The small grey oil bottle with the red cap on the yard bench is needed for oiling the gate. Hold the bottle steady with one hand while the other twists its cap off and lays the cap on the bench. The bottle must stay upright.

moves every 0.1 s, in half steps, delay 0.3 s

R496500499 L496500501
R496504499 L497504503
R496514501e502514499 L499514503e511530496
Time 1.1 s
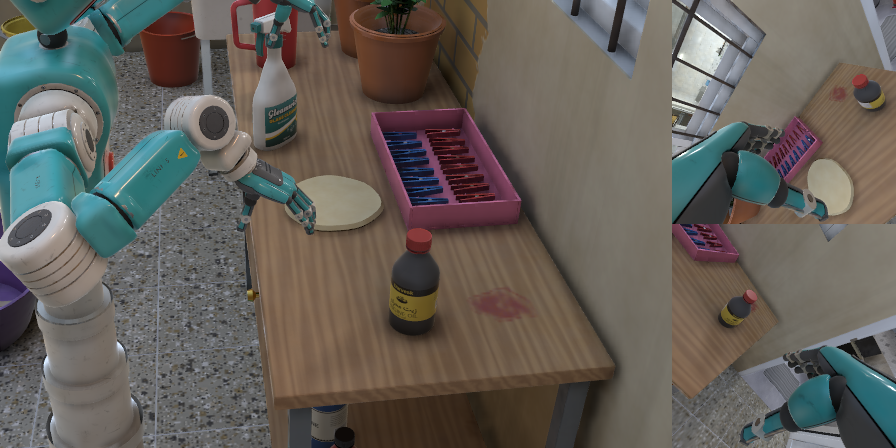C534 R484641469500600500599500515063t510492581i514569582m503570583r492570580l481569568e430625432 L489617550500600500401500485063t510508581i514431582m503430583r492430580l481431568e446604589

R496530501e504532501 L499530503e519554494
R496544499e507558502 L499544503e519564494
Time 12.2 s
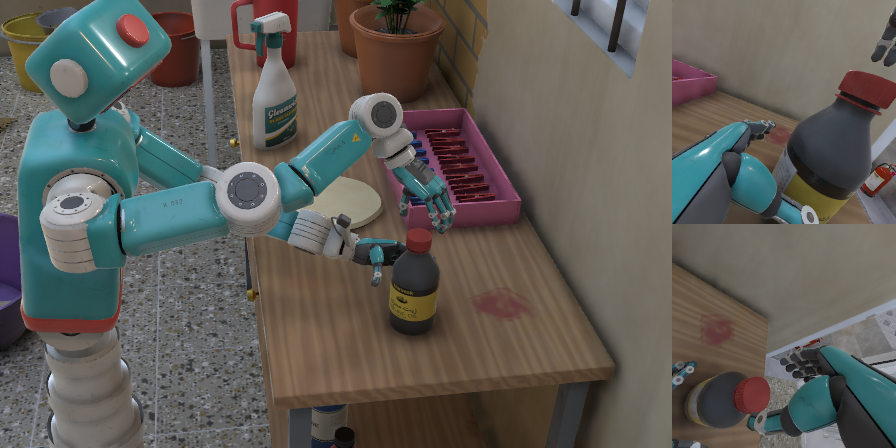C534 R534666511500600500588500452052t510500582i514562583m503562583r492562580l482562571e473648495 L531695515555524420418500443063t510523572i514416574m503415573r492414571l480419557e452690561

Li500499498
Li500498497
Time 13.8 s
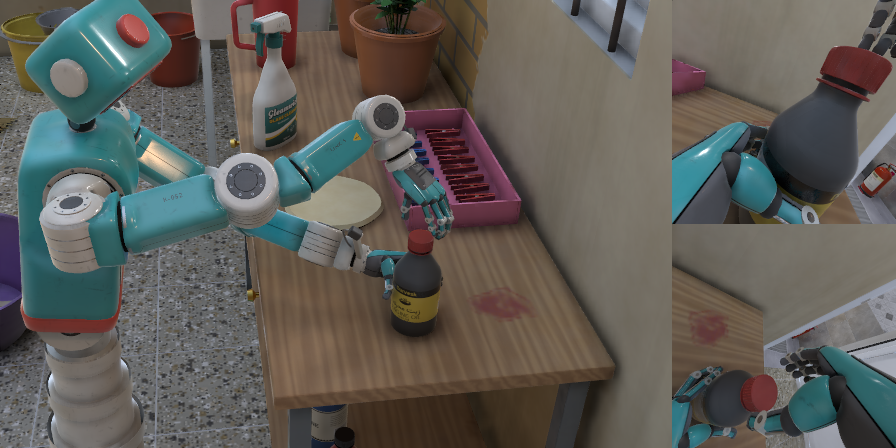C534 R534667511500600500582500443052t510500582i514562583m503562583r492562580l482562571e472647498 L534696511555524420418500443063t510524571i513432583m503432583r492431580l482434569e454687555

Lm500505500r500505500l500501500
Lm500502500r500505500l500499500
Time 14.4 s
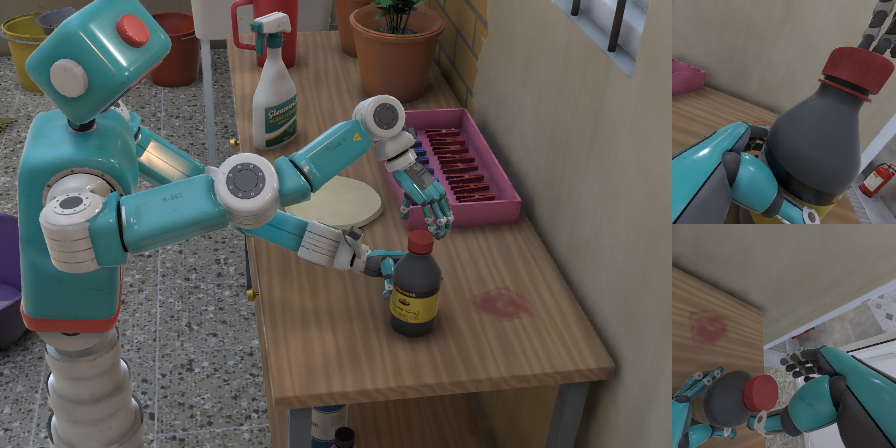C534 R534667511500600500582500443052t510500582i514562583m503562583r492562580l482562571e472647498 L534696511555524420418500443063t510524571i513432583m503439583r492440580l482442572e454687555

L491500499506500492500i500503501l500501500
Lt499496502
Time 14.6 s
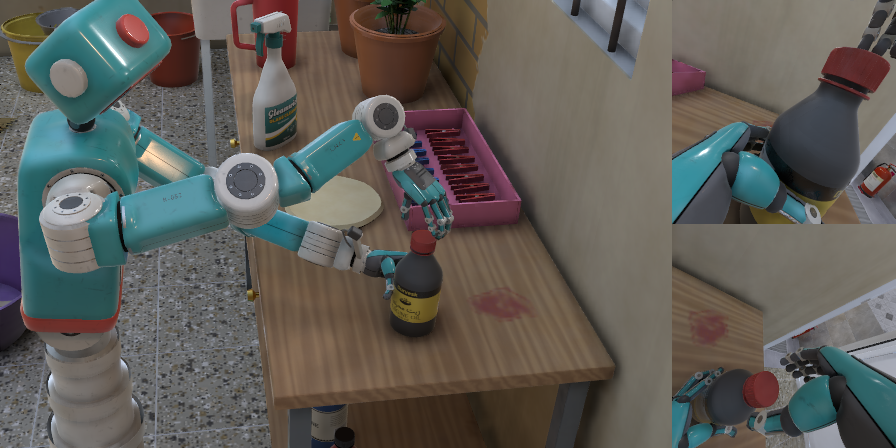C534 R534667511500600500582500443052t510500582i514562583m503562583r492562580l482562571e472647498 L534696511555524420418500443063t510522572i513434583m503437583r492439580l482439571e454687555

Lm500503500
hold
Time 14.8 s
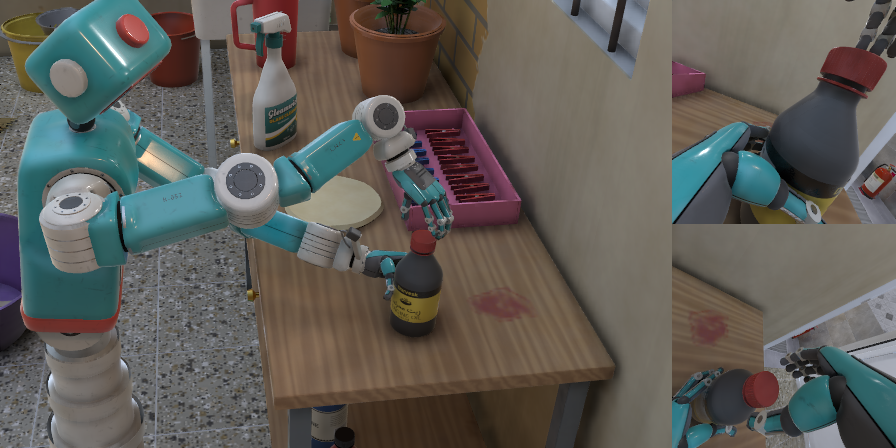C534 R534667511500600500582500443052t510500582i514562583m503562583r492562580l482562571e472647498 L534697511556524420418503443063t510522573i513433583m503437583r492438580l482438571e453688555

hold
hold
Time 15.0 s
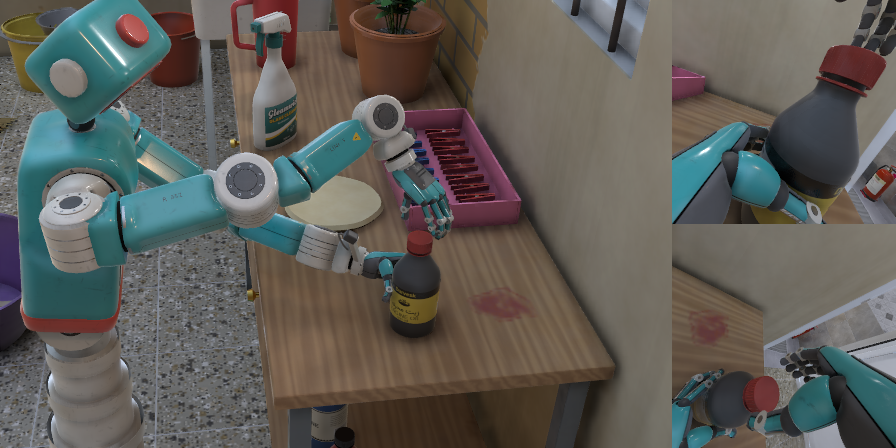C534 R534667511500600500582500443052t510500582i514562583m503562583r492562580l482562571e472647498 L534697510556524421418505444063t511522573i513434583m503438583r492439580l483441572e453688554

hold
L494496502t497496503m500504500r500502500l499497499
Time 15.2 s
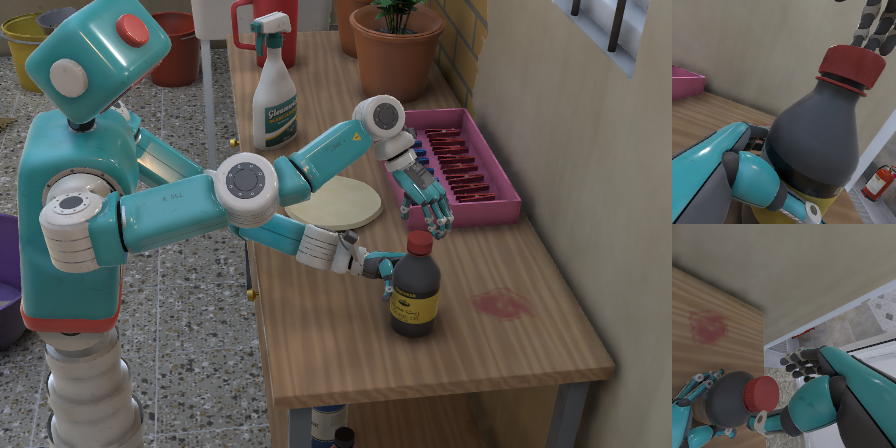C534 R534667511500600500582500443052t510500582i514562583m503562583r492562580l482562571e472647498 L534697510556524421418505444063t511522572i513434583m503438583r492439580l483441572e453688554

L492494501
Lt497495503i501504501r500503500
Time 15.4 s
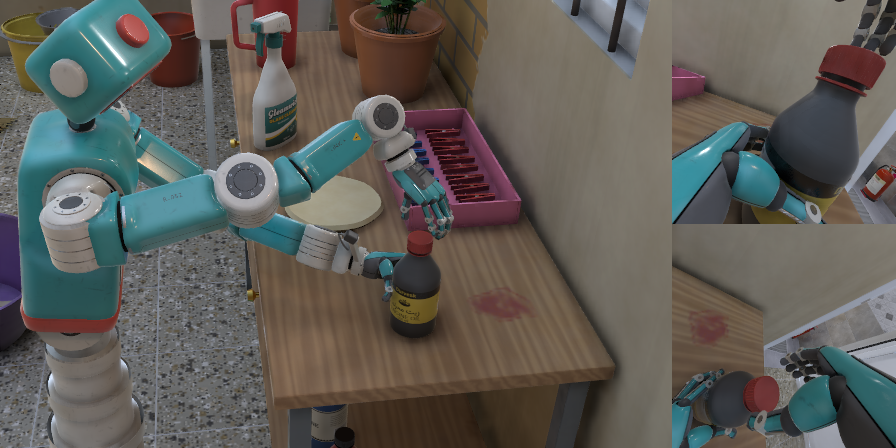C534 R534667511500600500582500443052t510500582i514562583m503562583r492562580l482562571e472647498 L534697510556524421418505444063t511522572i513434583m503438583r492439580l483441572e453688554

Lt499494503i501505501l499500500
Lt501493504i500505501m500505499
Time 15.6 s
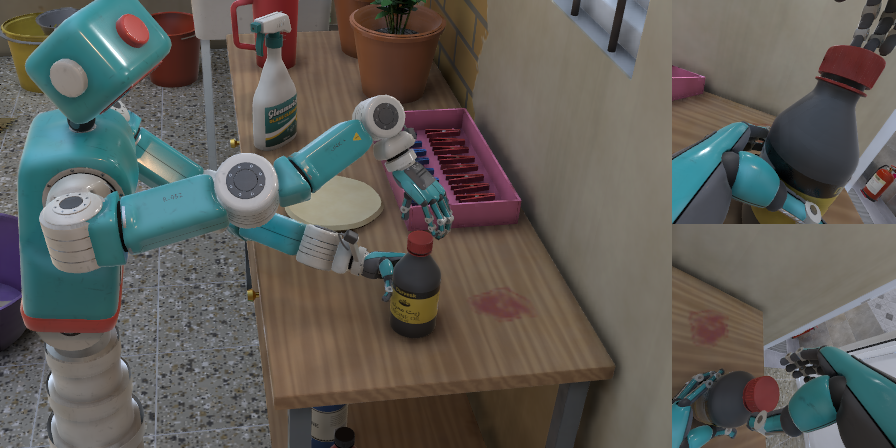C534 R534667511500600500582500443052t510500582i514562583m503562583r492562580l482562571e472647498 L534697510556524421418505444063t510522572i513434583m503438583r492439580l483440572e453688554

L494498502t501491505r501504500
Lt499492505m500505500r500503500l500499500
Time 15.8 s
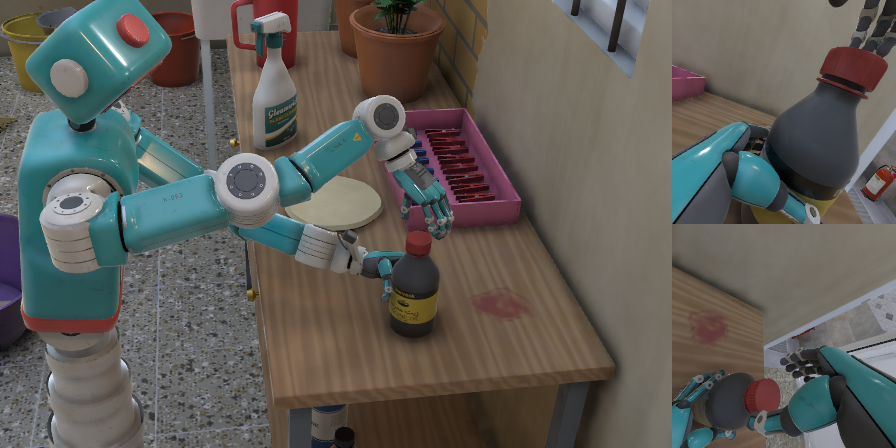C534 R534667511500600500582500443052t510500582i514562583m503562583r492562580l482562571e472647498 L533696510556524421418505444063t509522573i513434583m503438583r492439580l482439571e453689555

Lt499498501i500501500m500502500r500501500
Lt499501499i500499500m500499500r500499500
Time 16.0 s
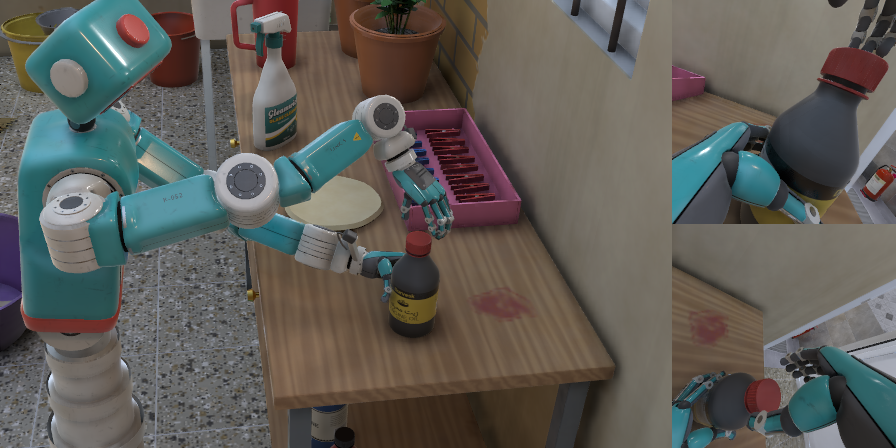C534 R534667511500600500582500443052t510500582i514562583m503562583r492562580l482562571e472647498 L533696510556524421418505444063t509521573i514436584m503438583r492439580l482440572e453689555

Li500497499m500497500r500497500l500497499
Li501496498m500495500r500495500l500496498
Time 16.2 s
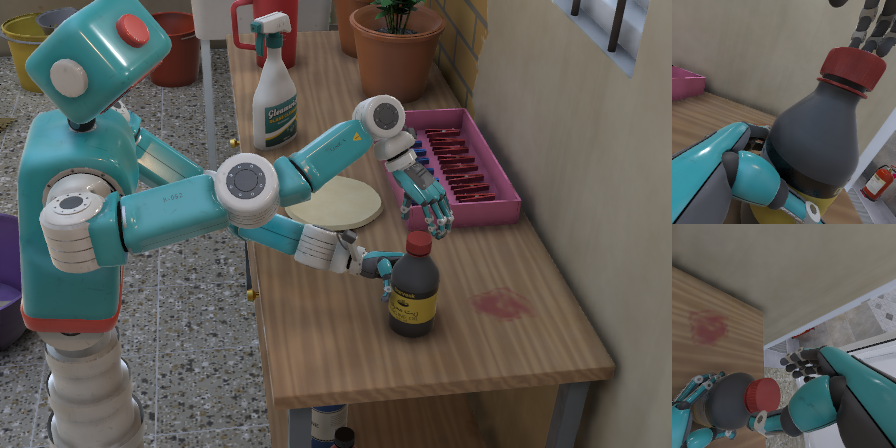C534 R534667511500600500582500443052t510500582i514562583m503562583r492562580l482562571e472647498 L533696510556524421418505444063t510521573i513436583m502438583r492439580l482440572e453689555

Lt500501499i501479486m500480491r500480492l499484490
Lt500501499i501478485m500479489r500478490l498480484
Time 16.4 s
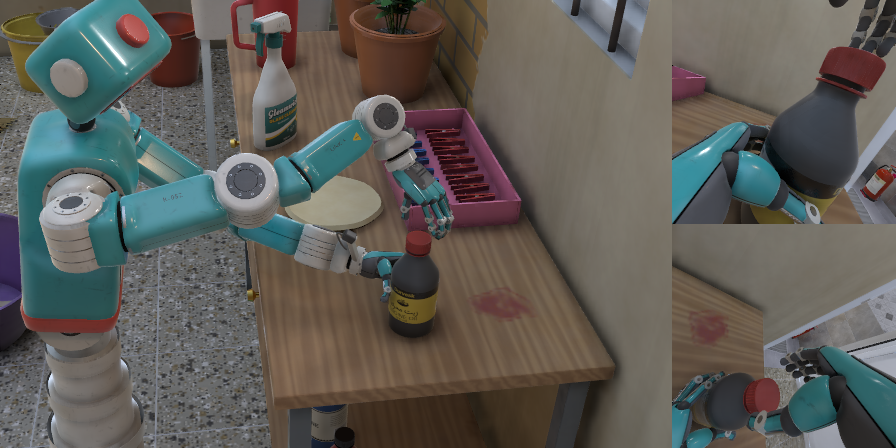C534 R534667511500600500582500443052t510500582i514562583m503562583r492562580l482562571e472647498 L533696510556524421418505444063t509522572i513435583m502437583r492438580l482439571e453689555

Lt501502498i500483487
Li500492492m500493494r500491494
